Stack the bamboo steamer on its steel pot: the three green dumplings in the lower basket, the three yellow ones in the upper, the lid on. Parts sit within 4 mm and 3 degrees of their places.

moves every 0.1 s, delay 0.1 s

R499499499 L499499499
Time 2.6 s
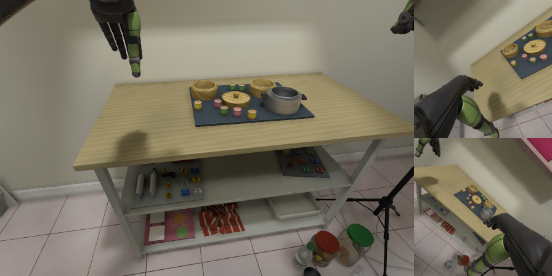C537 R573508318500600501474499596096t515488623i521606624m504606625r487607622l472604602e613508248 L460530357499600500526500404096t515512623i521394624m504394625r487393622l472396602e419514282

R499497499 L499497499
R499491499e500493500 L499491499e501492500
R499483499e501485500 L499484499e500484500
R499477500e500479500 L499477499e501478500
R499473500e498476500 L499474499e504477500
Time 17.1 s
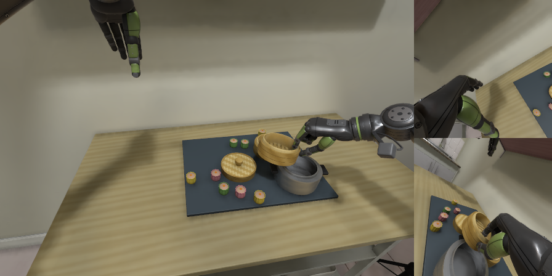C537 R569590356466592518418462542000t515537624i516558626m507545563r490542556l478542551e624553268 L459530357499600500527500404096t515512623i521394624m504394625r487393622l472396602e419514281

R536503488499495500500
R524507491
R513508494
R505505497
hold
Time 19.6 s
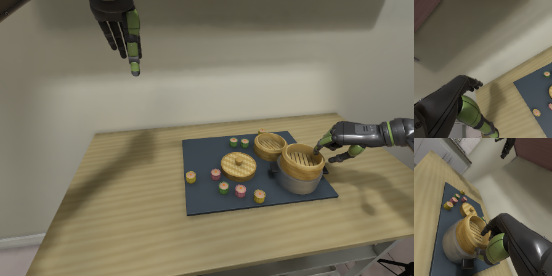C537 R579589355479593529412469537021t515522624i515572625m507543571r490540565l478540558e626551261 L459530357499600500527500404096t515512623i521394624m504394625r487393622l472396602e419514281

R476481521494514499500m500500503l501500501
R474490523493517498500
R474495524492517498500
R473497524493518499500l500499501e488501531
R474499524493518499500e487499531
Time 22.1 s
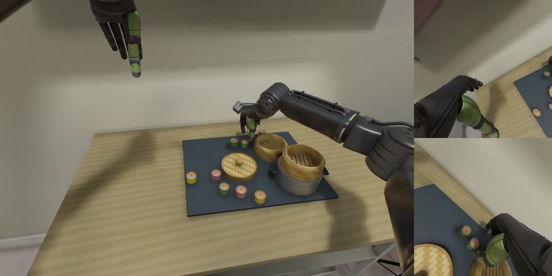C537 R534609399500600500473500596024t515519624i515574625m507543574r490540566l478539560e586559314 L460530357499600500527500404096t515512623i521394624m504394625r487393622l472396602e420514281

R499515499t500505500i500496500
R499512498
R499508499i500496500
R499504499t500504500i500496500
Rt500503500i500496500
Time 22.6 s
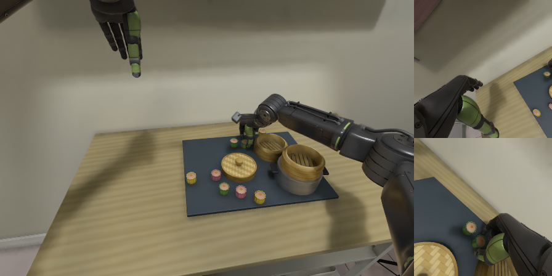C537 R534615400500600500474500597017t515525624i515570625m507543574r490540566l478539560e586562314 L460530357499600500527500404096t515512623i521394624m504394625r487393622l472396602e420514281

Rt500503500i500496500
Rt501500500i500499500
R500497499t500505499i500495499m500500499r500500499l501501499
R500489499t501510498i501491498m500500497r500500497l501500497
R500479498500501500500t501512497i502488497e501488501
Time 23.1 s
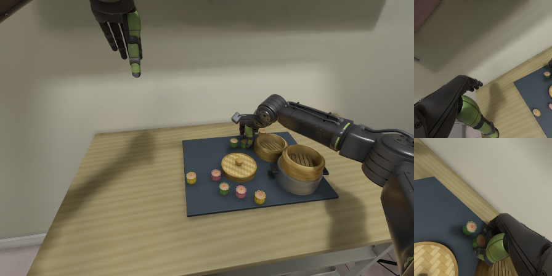C537 R534615400500600500474500597014t515526624i515568625m507543574r490540566l479539559e586562314 L460530357499600500527500404096t515512623i521394624m504394625r487393622l472396602e420514281

R503467494500504500500m500500497r500500497l501500497
R507457490500507500500t500512497i501488497m500500497r500500497l501501497
R513456484500512500500i501488497m500500497
R517461478500516500500m500500497r500500497l500500498
R522468473500518500500t501511497m500500497r500500497l500500498
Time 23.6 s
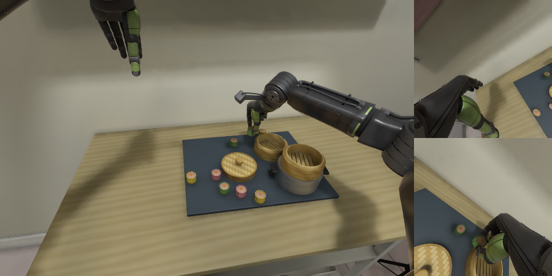C537 R539594393500600501491499600011t515528624i515565625m507543568r490540561l479540554e592552310 L460530357499600500527500404096t515512623i521394624m504394625r487393622l472396602e420513281

R526474470499519499500
R528480467499519499500m500500497r500501497l500501498
R529483465500519500500
R530487464500518500500e522494479
R530490464499518499500m500501498r500501499l500501499
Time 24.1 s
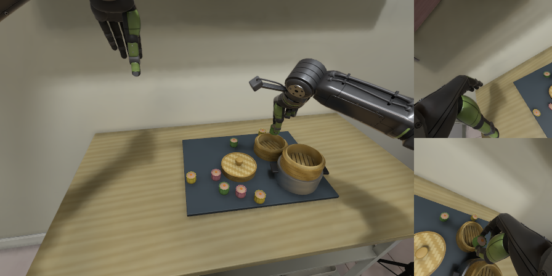C537 R555584376500600501526499596010t515529624i515565625m507543564r490541557l479541552e605549300 L460530357499600500526500404096t515512623i521394624m504394625r487393622l472396602e420513281

R531492464499519499500
R530494464499518500500
R528498466499515500500m500501499r499501499
R524502470499510500500
R517507480499506500500
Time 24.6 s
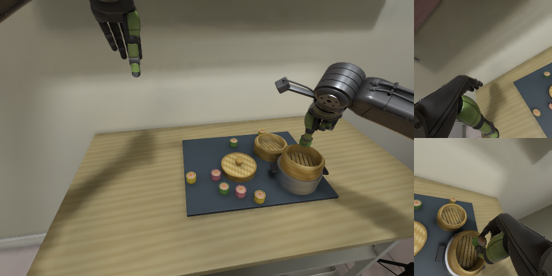C537 R570582358500600501553499585011t515529624i515565625m507545562r490542556l478541551e615549288 L460530357499600500527500404096t515512623i521394624m504394625r487393622l472396602e419514281

R509510489
R502506495
R500501498
hold
hold
R500509497
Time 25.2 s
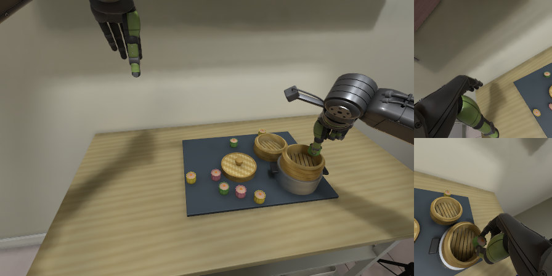C537 R573585355500600500555500584011t515529624i515565625m507545562r490542556l478541551e617550285 L459530357499600500527500404096t515512623i521394624m504394625r487393622l472396602e419514281

R500519497
R500521498
R499519498
R499515498
R499511499t501508498i501492498
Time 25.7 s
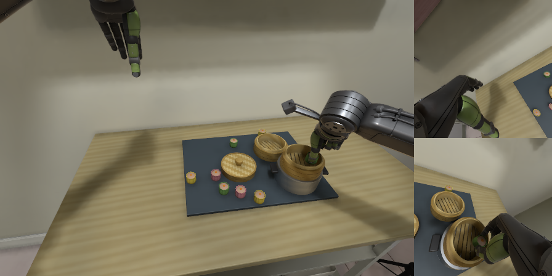C537 R573595355500600500555500584011t515529624i515565625m507545562r490542556l478541551e617553283 L459530357499600500527500404096t515512623i521394624m504394625r487393622l472396602e419514281

R499506499t500503499i500497499
Rt500499500i500501500
R500500499t500497500i500503500
Rt500495500i500505500
Rt500493500i500507500m500499505r500500503l500500503
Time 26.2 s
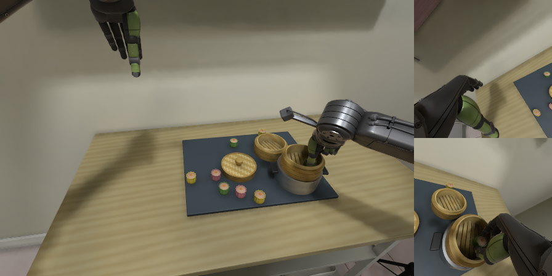C537 R573598355500600500555500584015t515526624i515567625m507545562r490542556l478541551e618553283 L459530357499600500527500404096t515512623i521394624m504394625r487393622l472396602e419514281

Rm500498507r500499504l500499503
Rt500496501m499499508r500500505l501498506
R499494498m499500506r500500504
R499487498t500497501m500500505r500500504l500500503
R495479498t500499500r500500502l500500502
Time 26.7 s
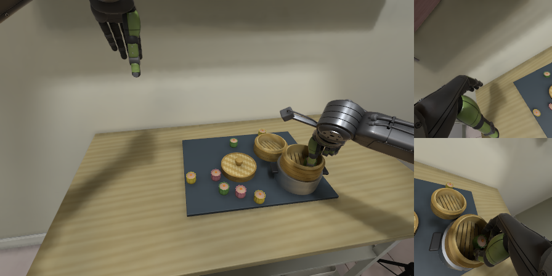C537 R573597355500600500555500584024t515520624i515574625m506544571r490542562l479539557e618553283 L459530357499600500527500404096t515512623i521394624m504394625r487393622l472396602e419514281

R488473498500499500500m500500502r500500502l500500502
R477474496500496501500e493492511
R465482494501493502500e490492515
R455492493501490503500r500499501e488496518
R451501491501488504500e487498518
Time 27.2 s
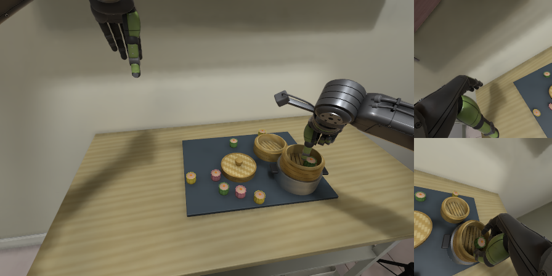C537 R561586353498600501548500588024t515519624i515574625m506543574r490542565l478540559e613550290 L459530357499600500527500404096t515512623i521394624m504394625r487393622l472396602e419514281

R451506491502488504500
R452510491502488504500r500499501
R452513491501488505500
R452514492501488505500
R453515492501488504500
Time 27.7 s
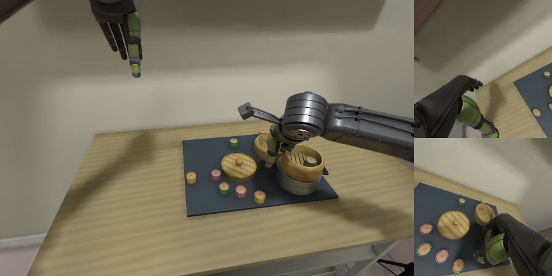C537 R537591350491600502529501596024t515519624i515574625m506543574r490540566l478540559e607551299 L460530357499600500527500404096t515512623i521394624m504394625r487393622l472396602e419514281

R454517492502488504500e480506519
R458519492502490504500e482507516
R465519493501492503500e483509514
R475517495500495502500e484510511
R485514497e490507507
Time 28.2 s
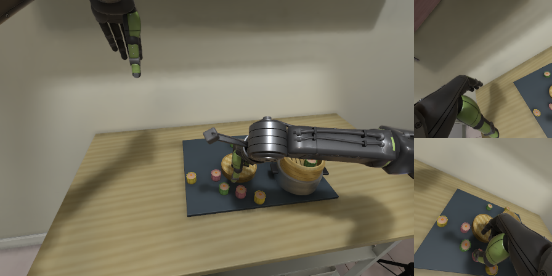C537 R513602346484599501509500600024t515519624i515574625m506543574r490540566l478540559e594556309 L460530357499600500527500404096t515512623i521394624m504394625r487393622l472396602e420514281

R494510498
hold
R499499499
hold
hold
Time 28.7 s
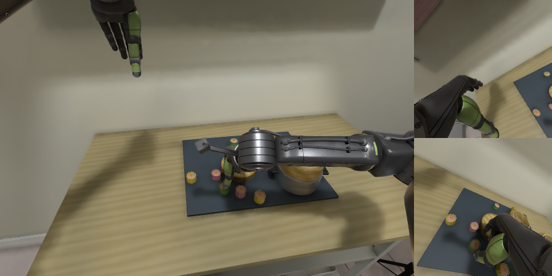C537 R510605346483599501508500600024t515519624i515574625m506543574r490540566l478540559e593557310 L460530357499600500526500404096t515512623i521394624m504394625r487393622l472396602e420514281

R500499499
hold
R500499499
R500499500
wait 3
R499507498
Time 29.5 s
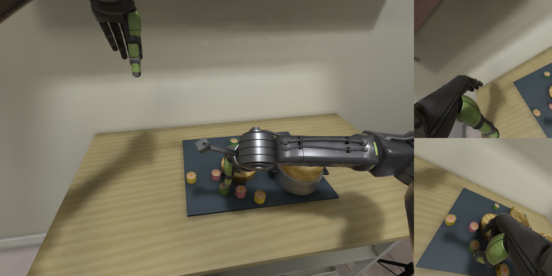C537 R510605346483599501508500600024t515519624i515574625m506543574r490540566l478540559e593557310 L460530357499600500527500404096t515512623i521394624m504394625r487393622l472396602e420514281

R499515498
R499518498
R499516498t500505500i500496500
R499513498501500501500
R499509499t500505500
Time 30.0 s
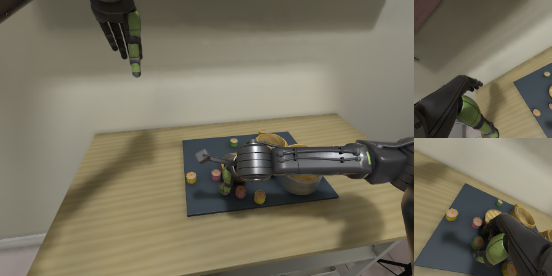C537 R510614346482598502508500600020t515523624i515572625m506543574r490540566l478540559e593561310 L460530357499600500527500404096t515512623i521394624m504394625r487393622l472396602e420514281

R500504499500500500500t500504500i500496500
R500500499t500504500
Rt500504500i500496500
Rt500500499i499500500
Rt500504499i500495499r500500499
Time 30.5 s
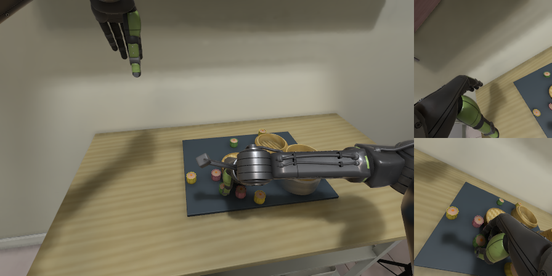C537 R510615346482598502508500600015t515526624i515569625m506543574r490540566l478540559e593562310 L460530357499600500527500404096t515512623i521394624m504394625r487393622l472396602e420514281

Rt501509498i501491498m500500497r500500497l501500498
R499495499t501512497i502488497
R500486499m500500497r500500497l501501497
R504475500500499500500t501512497i502488497m500500497r500500497
R511465501500496500500m500500497l501500498e515481491
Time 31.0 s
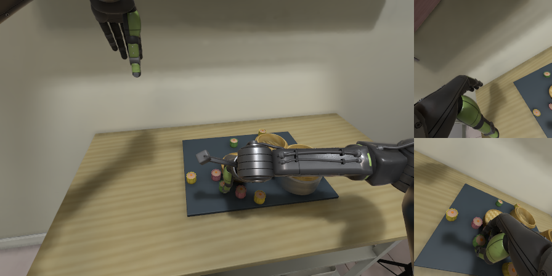C537 R511610346482598502508500600011t515529624i516567625m506543570r490540562l479540556e594560309 L460530357499600500527500404096t515512623i521394624m504394625r487393622l472396602e420514281

R521460503500492500500i501489497m500500497r500500497l500500498
R531461506500488500500m500500497l500500498
R538468507500486500500
R543472508500485500500m500500497r500501497l500501498
R546476508500485500500
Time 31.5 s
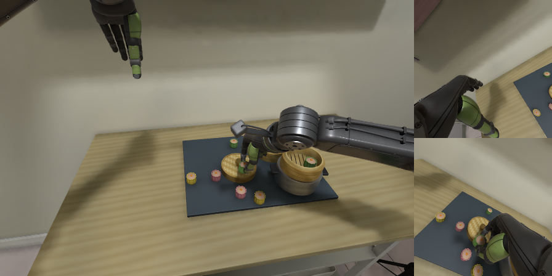C537 R529593349482598498486500599010t515529624i515566625m506543566r490540559l478541553e611552294 L460531357499600500527500404096t515512623i521394624m504394625r487393622l472396602e419514281

R547480508500485500500
R547482509500484500500m500501498r500501498l500501498
R548484509500484500500
R545488508501486500500
R539494506501490500500i501489498m500501499r500502499
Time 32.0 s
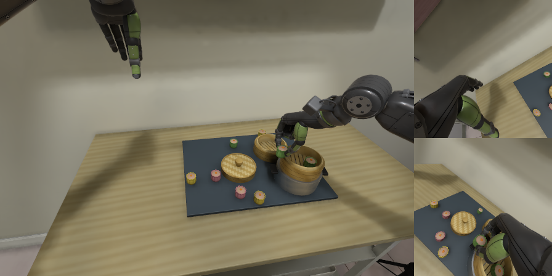C537 R554584354483598493460500591011t516529624i515566625m506544563r490541556l478542551e620552278 L459531357499600500527500404096t515512623i521394624m504394625r487393622l472396602e419514281

R529500504500494500500
R517506502500497499500
R508507500
hold
R499500499
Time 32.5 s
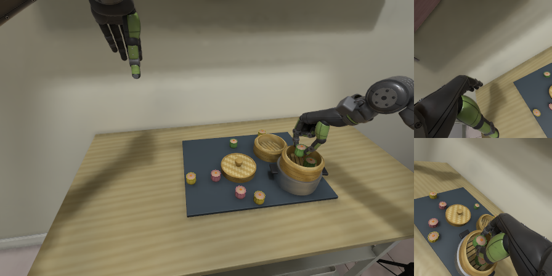C537 R564586356484598492454500589011t516529624i515566625m506545562r490543555l478542551e622552274 L459531357499600500527500404096t515512623i521394624m504394625r487393622l472396602e419514281

hold
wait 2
Rt499510498i502489497
R498498498
hold
hold
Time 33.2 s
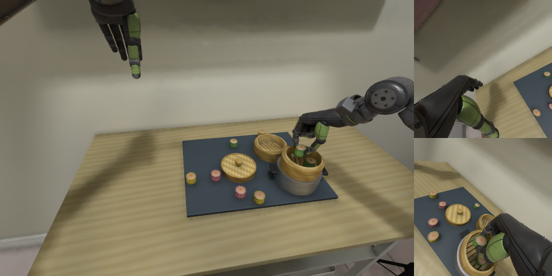C537 R563586356484598492454500589011t514529624i515565625m506545562r490543555l478542551e622552275 L459531357499600500527500404096t515512623i521394624m504394625r487393622l472396602e419514281

hold
R500508499
R501518499
R501521499t502511497
R501519499
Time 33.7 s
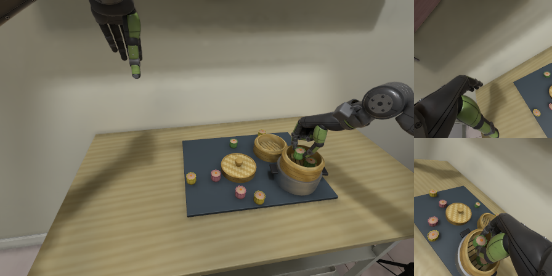C537 R564591356484598492454500589011t514529624i515565625m506545562r490543555l478542551e622553274 L459531357499600500527500404096t515512623i521394624m504394625r487393622l472396602e419514281

R500515499
R500510498t500508498i501492498
R499506498t500503499i501497499
R499502499t500499500i500501500
Rt500497500i500503500
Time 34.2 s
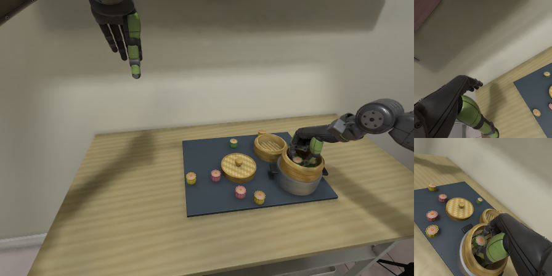C537 R564598356484598492454500589012t515529624i516566625m506545562r490543555l478542551e622553273 L459531357499600500527500404096t515512623i521394624m504394625r487393622l472396602e419514281

Rt500495500i500505500
Rt500491500i500508500m500499505r500498504l500498503
Rt500493500i500506500m500498507r500499503
Rt500496500m500499508r500498507l501498506
R499494499m500500507r500499504l501499503
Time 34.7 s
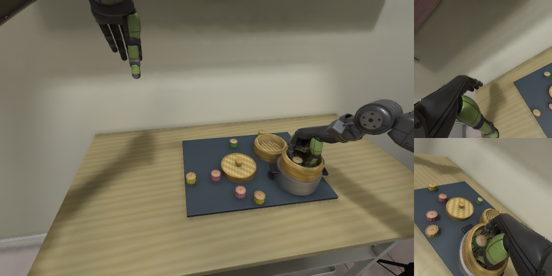C537 R564598356484598492454500589024t515520624i515574625m506544568r490542559l478540553e622553273 L459531357499600500527500404096t515512623i521394624m504394625r487393622l472396602e419514281

R499486499i499500500m500500505
R497478502r500500502l500500502
R492473507l500500503
R484476516i500499500m500500501r500500502l500500502
R475485525500499499500r500500502l500500502
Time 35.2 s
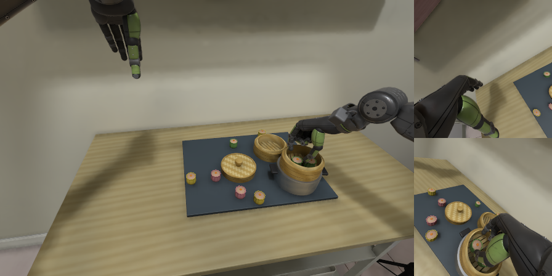C537 R562589358484598492454500589025t515519624i515574625m506543574r490541564l478539558e620553279 L459531357499600500527500404096t515512623i521394624m504394625r487393622l472396602e419514281

R469496531502496498500e478497538 Le503500501
R467505533505491495500r500500502e474496539
R468509532507488493500
R468513530507486492500
R469514530507486492500
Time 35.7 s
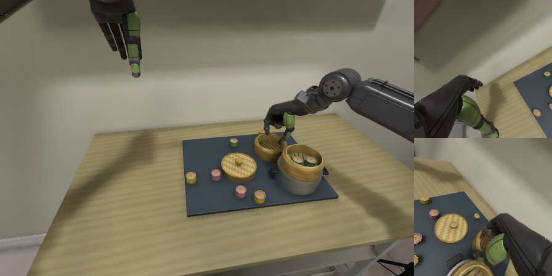C537 R546590376493600497442498582024t515519624i515574625m506543574r490541566l478539559e606552299 L459530357499600500527500404096t515512623i521394624m504394625r487393622l472396602e419514281

R469515530507486492500
R469516529507486493500
R469517529508486493500
R472516527507488493500
R476515523505490494500e466503518
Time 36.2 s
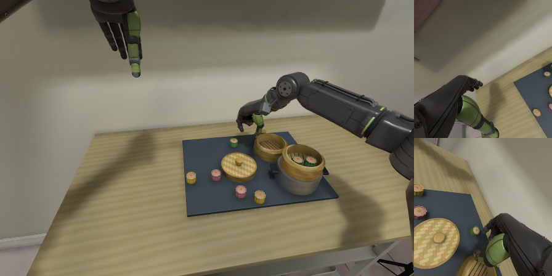C537 R530599393506599509422499563024t515519624i515574625m506543574r490541566l478539559e587555314 L460530357499600500527500404096t515512623i521394624m504394625r487393622l472396602e420514281

R482513517504494497500
R489510510503497499500
R494507505
hold
hold
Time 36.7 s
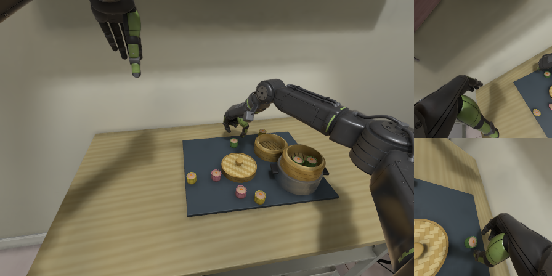C537 R523606400510599514417500556024t515519624i515574625m506543574r490541566l478539559e579557318 L460530357499600500527500404096t515512623i521394624m504394625r487393622l472396602e420514281

hold
hold
hold
R500498499
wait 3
R499506499
R499514499500501500500
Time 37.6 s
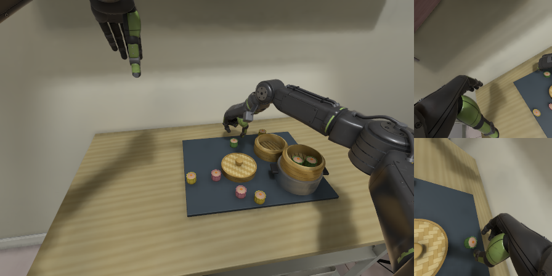C537 R523606401509599514418500557024t515519624i515574625m506543574r490541566l478539559e579558318 L460530357499600500527500404096t515512623i521394624m504394625r487393622l472396602e420514281

R498518499
R499517499t500505500i500495500
R499513499
R500509498
Rt500504500i500495500
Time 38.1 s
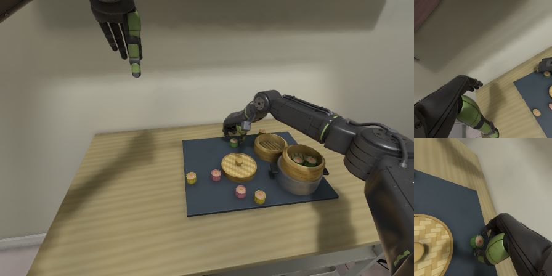C537 R523615401510599514418500557018t515523624i515570625m506543574r490541566l478539559e578562317 L460530357499600500527500404096t515512623i521394624m504394625r487393622l472396602e420514281

hold
R499499499t500503500i500495500
Rt500502500i500498500
R499497498t501507498i501493498m500500498r500500498l501500499
R501490497t502512497i502489497m500500497r500500497l501500497
R505482495t501512497i502488497m500500497
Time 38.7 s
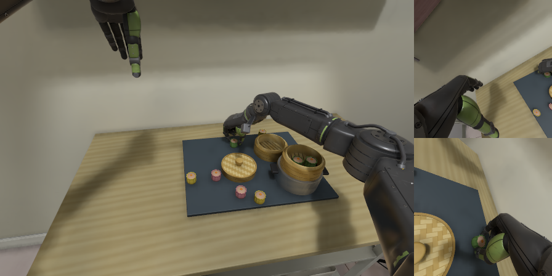C537 R523615401510599514418500557014t515526624i515566625m506543573r490541565l479539559e579561317 L460530357499600500527500404096t515512623i521394624m504394625r487393622l472396602e420514281

R514474487500497500500t501513497i502488497m500500497r500500497
R524469478500494500500m500500497r500500497l501500498
R532468472500490500500i501489497m500500497l501500498
R535468470500486500500m500500497r499500497l500500498e533487481
R535470469499484500500m500500497l500500498e530489479
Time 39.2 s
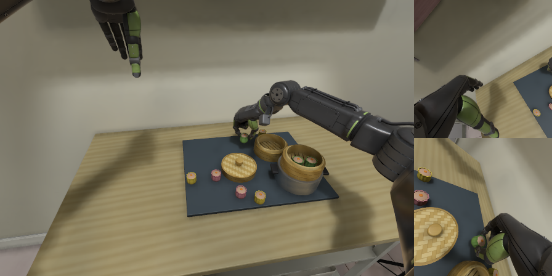C537 R535601391508598516412500548011t515528624i516565625m507543568r491540561l479540555e594556309 L460530357499600500526500404096t515512623i521394624m504394625r487393622l472396602e420514281

R535470469499484500500m500500497r500500497l500500498
R536471469499485500500
R537472469500485500500m500500497r500501498l500501498
R537474468500484500500
R537478468499485500500
